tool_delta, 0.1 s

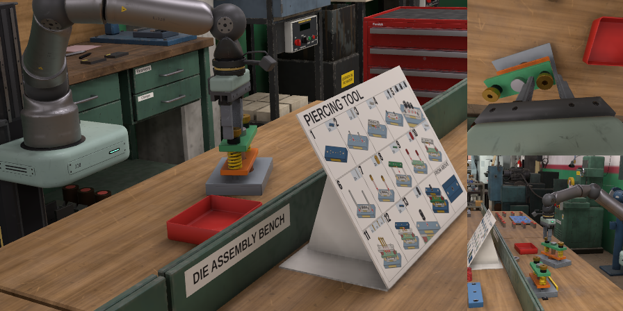R -23 418 1574, 0 100 0, -36 0 -93, 44. Base. Camera 552, -2 29 96, 100 5 0

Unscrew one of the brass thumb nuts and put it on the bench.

R500500500500500554500
